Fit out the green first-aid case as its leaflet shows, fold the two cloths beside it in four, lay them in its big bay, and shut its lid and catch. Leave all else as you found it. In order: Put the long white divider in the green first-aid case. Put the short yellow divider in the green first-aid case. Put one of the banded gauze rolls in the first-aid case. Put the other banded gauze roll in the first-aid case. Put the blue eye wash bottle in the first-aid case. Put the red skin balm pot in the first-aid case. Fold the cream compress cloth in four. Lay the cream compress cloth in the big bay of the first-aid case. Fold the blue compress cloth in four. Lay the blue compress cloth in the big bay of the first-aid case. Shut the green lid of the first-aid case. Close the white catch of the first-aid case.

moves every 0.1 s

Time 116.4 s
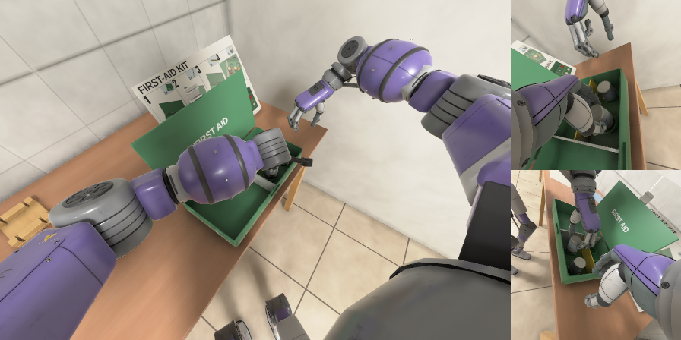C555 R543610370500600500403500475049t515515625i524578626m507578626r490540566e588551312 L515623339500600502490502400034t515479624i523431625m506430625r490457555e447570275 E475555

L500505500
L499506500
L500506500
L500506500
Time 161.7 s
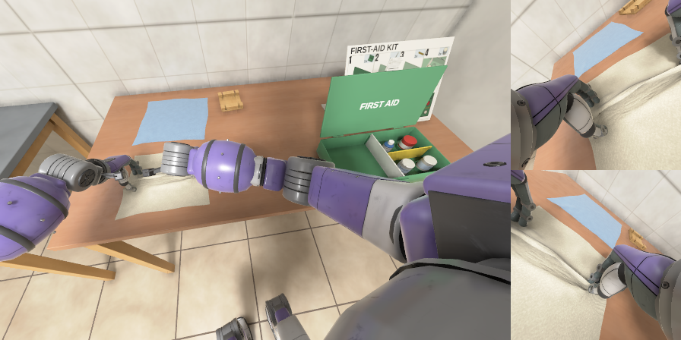C555 R449636341499600499484501599000t515536625i525546624m508548625r490543556e528586302 L401635334500600500516500401050t515486625i524421625m506421626r490460566e397568238 E475555

L500503501
L500505501
L500506500499500499500
L500506500m500499500
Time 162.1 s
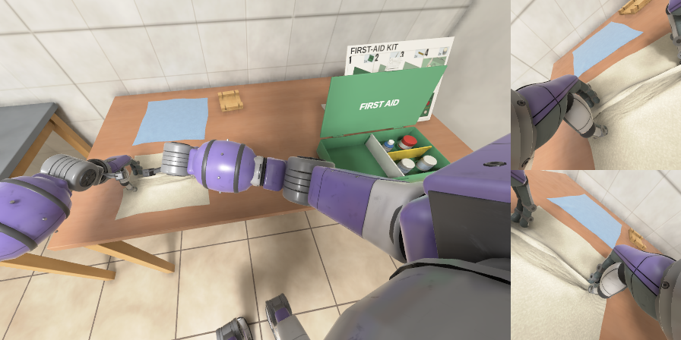C555 R449636342499600499484500599000t515536625i525546624m508548625r490543556e528586302 L401636334500600500516500401050t515486624i524421625m506422625r490460566e397569238 E475555

hold
L500506499
hold
Lm501498501
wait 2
Lm500497501
L500505499t500494500i500505501m500504501
Li500505500
hold
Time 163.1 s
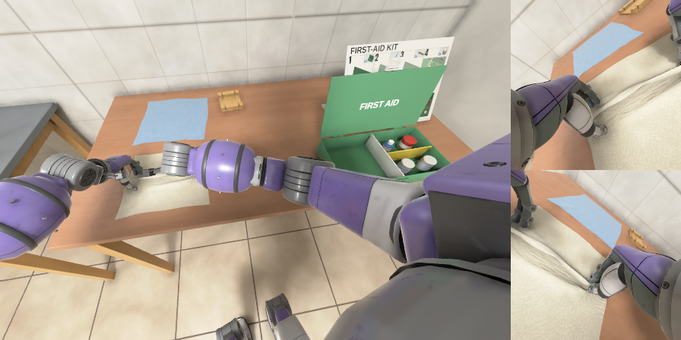C555 R449636342499600499484500599000t515536625i525546624m508548625r490543556e528586302 L401636334501600500516500401044t515482625i524423626m506424625r490460566e397569239 E475555

Lt500496500i500506500m500505500
L500506498t500496500i500505500m500505500
Lt500496500i500505500m500505500
Lt500495500i500506500m500505500
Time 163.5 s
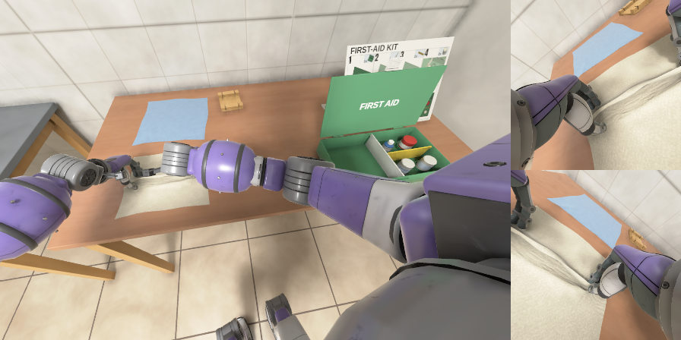C555 R449636342499600499484500599000t515536625i525546624m508548625r490543556e528586302 L401636334501600500516500401036t515479625i524428625m506429625r490460566e397569239 E475555

Lt500495500m500505500
Lt500494500i500505500m500505500
Lt500494500i500506500m500505500
Lt500494500i500506500m500505500
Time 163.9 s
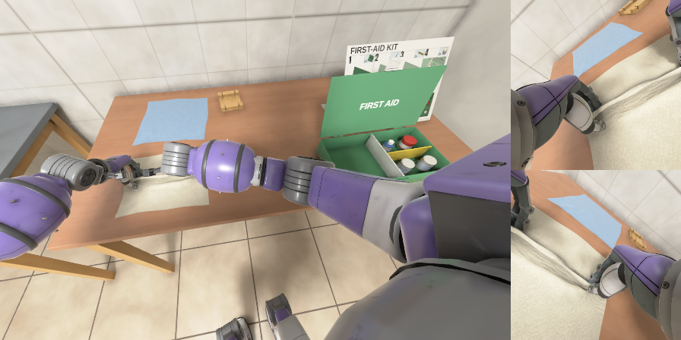C555 R449636342499600499484500599000t515536625i525546624m508548625r490543556e528586302 L401636334501600500516500401027t515476625i524434626m506435625r490460566e397569239 E475555

L499506499t500493499i500506500m500505500
Lt500493499i500506500m500505500
L499505499t500493499i500506500m500505500
Lt500495500i500506500m500505500
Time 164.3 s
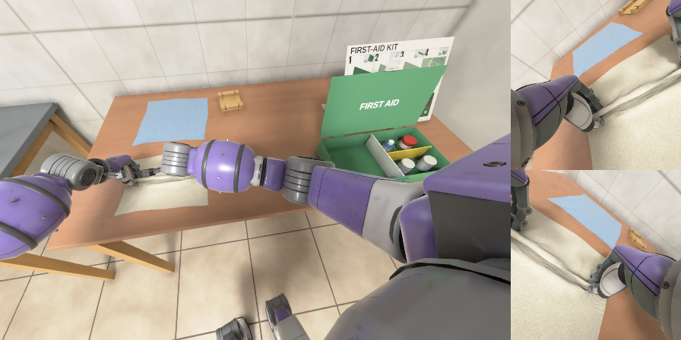C555 R449636341499600499484500599000t515536625i525546624m508548625r490543556e528586302 L401636334501600500516500401013t515469624i524441626m506441625r490460566e397569239 E475555

L499506498t500496500i500506500m500505500
Lt500496500i500506500m500505500
Lt500495500i500506500m500506500
Lt500494500i500507499m500506500
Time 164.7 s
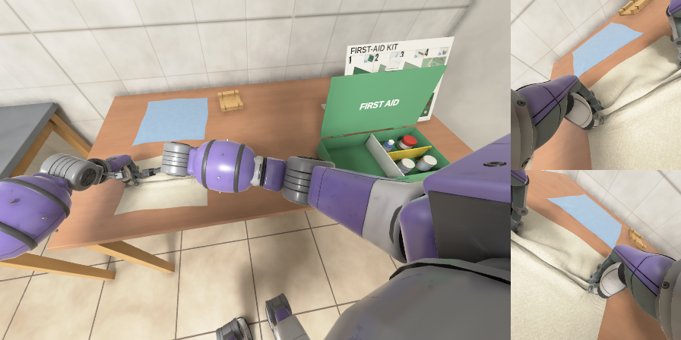C555 R449636342499600499484500599000t515536625i525546624m508548625r490543556e528586302 L401636334501600500516500401005t515466625i524447626m506446626r490460566e397569239 E475555

Lt500494499i500507498m500506499
Lt500493499m500506499
Lt500494498i499503499m500503499
Lt501487496i497505498m499505497r500500498
Lt501480493i496509497m498508495r500500497
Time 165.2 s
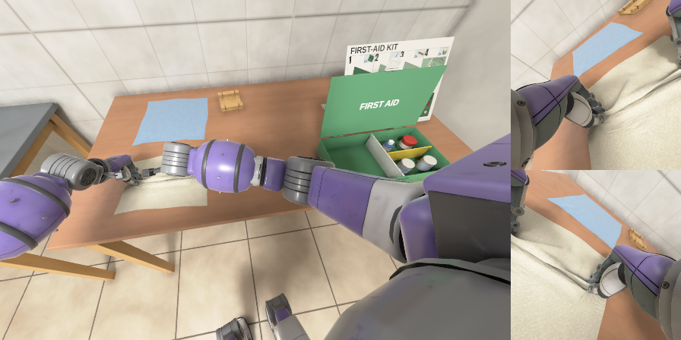C555 R449636342499600499484500599000t515536625i525546624m508548625r490543556e528586302 L401636334501600500516499401000t515464625i524451625m507449626r490460566e397569239 E475555

Lt502479492i496510496m498509495
Lr500500497
Lr500500497
hold
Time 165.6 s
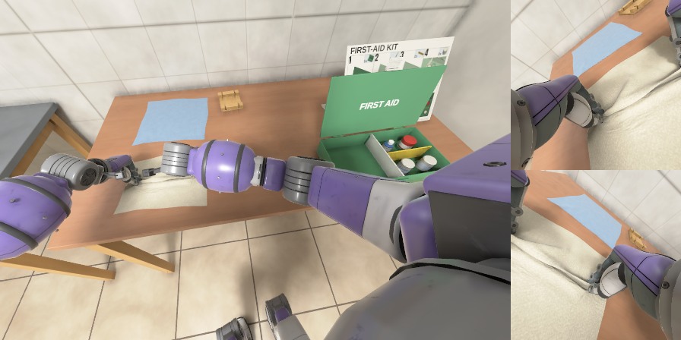C555 R449636342499600499484500599000t515536625i525546624m508548625r490543556e528586302 L402636334501600499516499401000t514464625i523451625m505450625r490460562e397569239 E475555

Lr500500497
R501501500 L498502498500500501500
R501493500 L498494498r500499497
R501484501501500499500 L497485499
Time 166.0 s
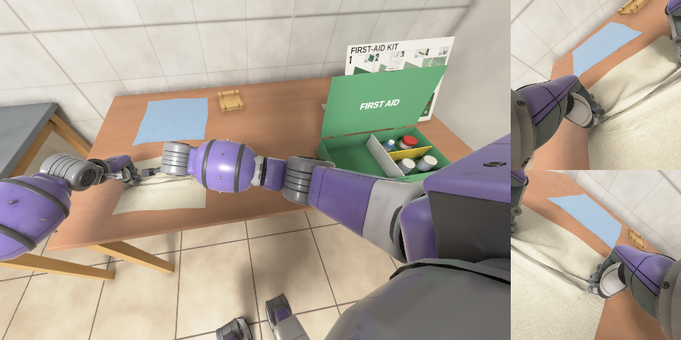C555 R450635341500600499484501599000t515537625i525546624m508548625r490543556e529586302 L402635333500600499516499401000t514464625i523451625m505450625r490459559e397568238 E475555

R500479503 L498479501r500499498
R500479506 L499478505r500499498
R499477513 L497477512500500501500
R497475521 L496476520r500499499
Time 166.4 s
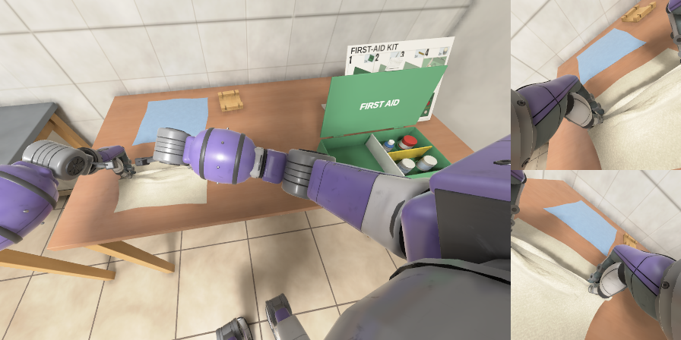C555 R449625344500600500484500599000t515537625i525546624m508548625r490543556e528583304 L401626336500600500516500401000t514464625i523451625m505451625r490458556e395565239 E475555

R495474527 L496474526
R495473530 L495473530r500499500
R494472531e488476513 L495472532
R494473531e488475512 L495474531
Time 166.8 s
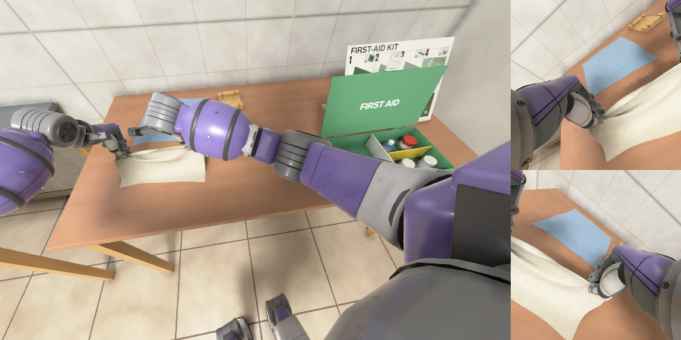C555 R447614356500600500484500599000t515537625i525546624m508548625r490543556e523574309 L399614348500600499516499401000t514464625i523451625m505451625r490457556e399560250 E475555

R494472532e486475511 L495473532
R495475528 L496476529
R496477525 L497477527
R497484518 L497483519
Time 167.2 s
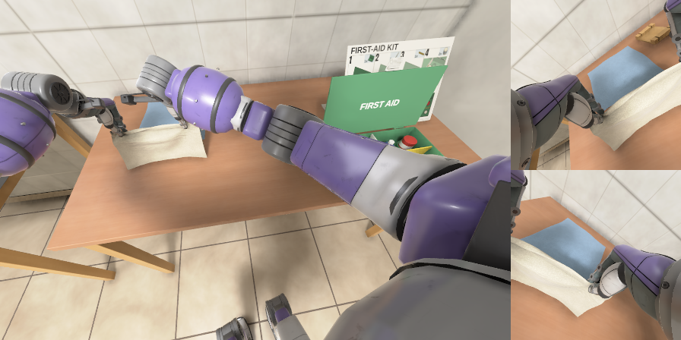C555 R445603369501600500484500599000t515537625i525546624m508548625r490543556e518564313 L397603361500600499516499401000t514464625i523451625m505451625r490457556e407552263 E475555

R498492509
hold
L500501499
hold
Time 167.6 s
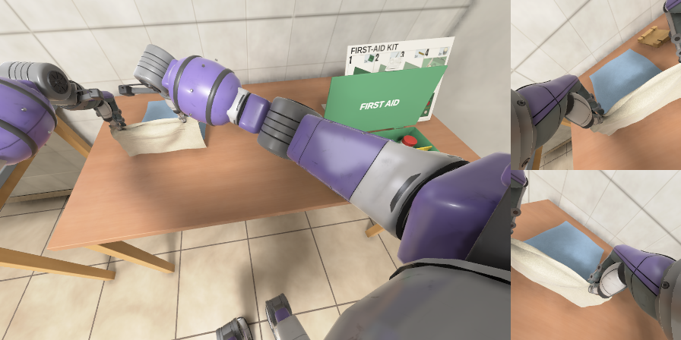C555 R445601371500600500484500599000t515537625i525546624m508548625r490543556e517562314 L397601363499600500516500401000t514464625i523451625m505451625r490457556e409551265 E475555

hold
hold
R500501501
R501502501
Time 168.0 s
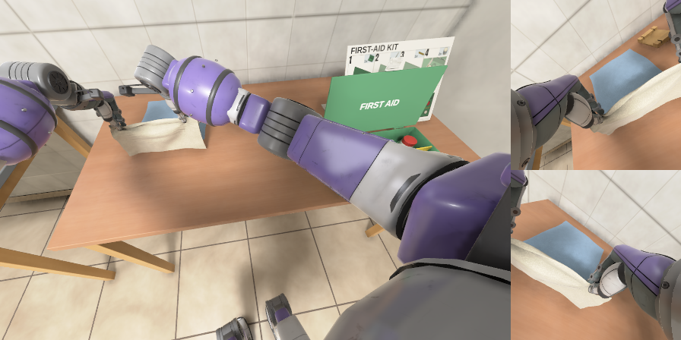C555 R445601371500600500484500599000t515537625i525546624m508548625r490543556e517563314 L397601363499600500516500401000t514464625i523451625m505451625r490457556e409551265 E475555

hold
hold
hold
R501510490 L501510490
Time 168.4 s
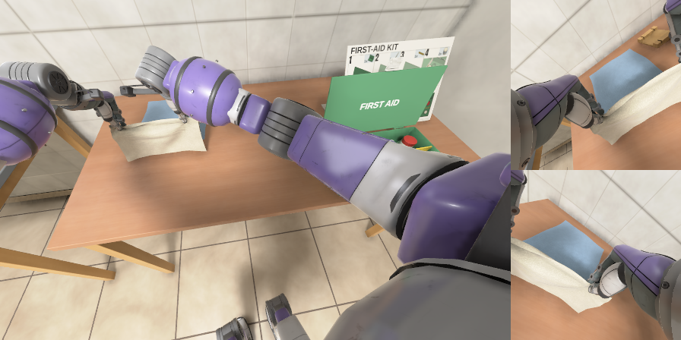C555 R445601371500600500484500599000t515537625i525546624m508548625r490543556e517563314 L397601363499600500516500401000t514464625i523451625m505451625r490457556e409551265 E475555

R503520480 L503520480
R505526473 L504526474e480516472
R505524472501501500500 L504524473501500500500
R506525470505501500500 L505525469505500500500
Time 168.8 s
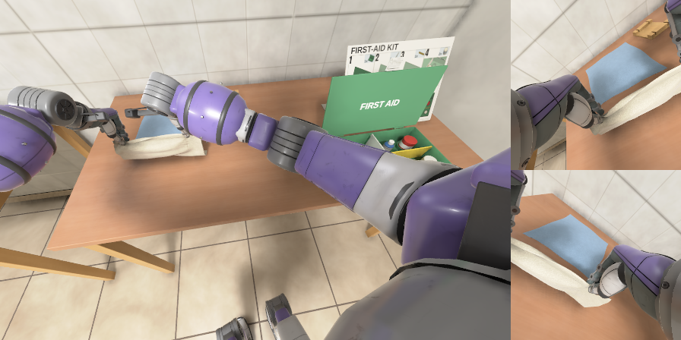C555 R447610361500600501484499599000t515537625i525546624m508548625r490543556e522571311 L398610353499600500516500401000t514464625i523451625m505451625r490457556e401557255 E475555

R505524466509500501500e519525489 L505525465509500501500
R506523464511499502500e520524487 L505523463512500502500
R507522463512500502500e517524485 L506522463512501502500
R507523463513500502500e514523483 L507522462512501502500
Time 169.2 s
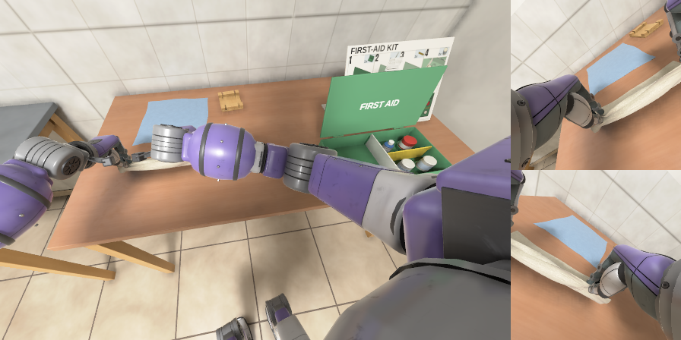C555 R449620347498599517484483597000t515537625i525546624m508548625r490543556e529582305 L400620339496599516516516403000t514464625i523451625m505451625r490457556e393565234 E475555

R506523463513500502500e512522482 L506523462513500502500
R506523462513500502500m497491496e510520480 L506522462513500502500
R507522463512500502500e507519480 L506522463513500501500
R506520465511500502500e505517481 L505520466512500502500
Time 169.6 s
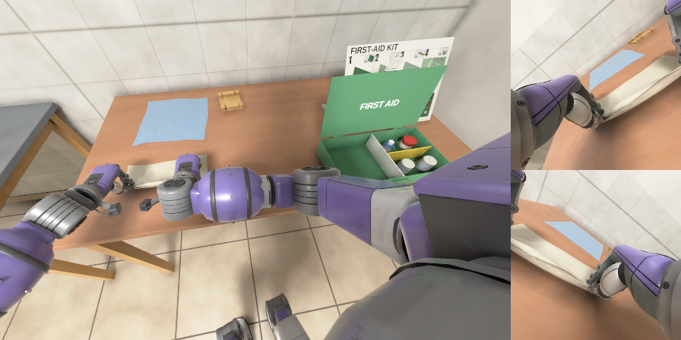C555 R451630332495594535485465592000t515537625i525546624m505547625r490543556e534591297 L403629324494594534515535407000t514464625i523451625m505451625r490457556e394574213 E475555

R505518471510500501500e502514483 L504518471510500502500
R502510483506500501500m501493496 L502511483
R501504494
hold
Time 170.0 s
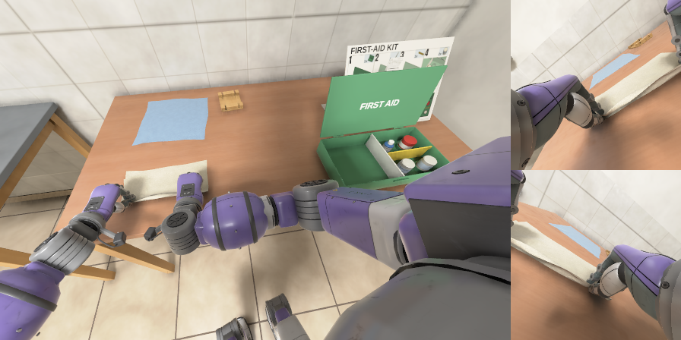C555 R453634324493590544486456589000t515537625i525546624m505546625r490543556e534595292 L404634316493590543514543411000t514464625i523451625m505451625r490457556e398579203 E475555

L500500501500500500500
hold
Ri496493497 Lt503480493
Rt501514495i498498499m501498497r500499502 Lt502485495i499504498m501503497r500501502
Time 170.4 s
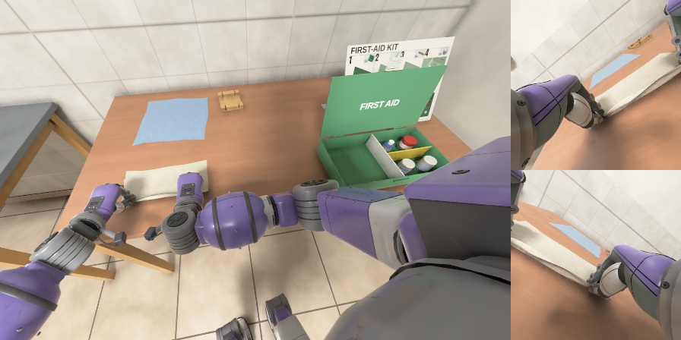C555 R453634324493590543486456589000t515537625i525546624m505546625r490543556e534595292 L404634316493590543514543411000t514464625i523451625m505451625r490457556e398579203 E475555

Rt500502498i499508501m502509500r500498506 Lt502497498i501493501m502493500r500502506
Rt500493499i500517501m501517500r500497507 Lt501507500i500489500m501485501r500502506
Rt500491500i499519501m500518501r500499506 Lt501509500i501482501m501485501r500501506
Rt500490501i500516499r500499505 Li500484499r500501505
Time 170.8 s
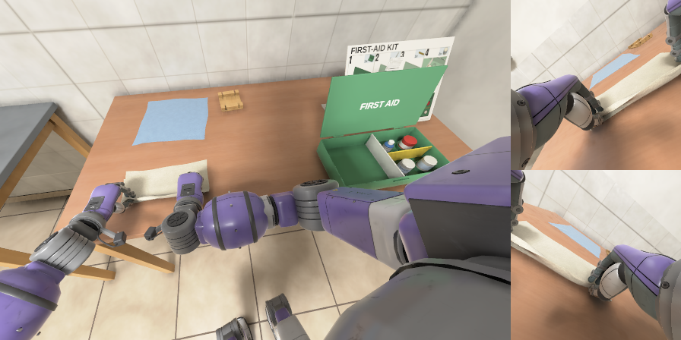C555 R453634324493590543486456589012t515533624i524558626m506561625r490540562e534595292 L404634316493590543514543411012t515468624i523443626m506438625r490459562e398579203 E475555

Ri500507499m500505500 Li500491499m500496500
Rt500498500 Lt500501500i500498500
Lr500500501
hold
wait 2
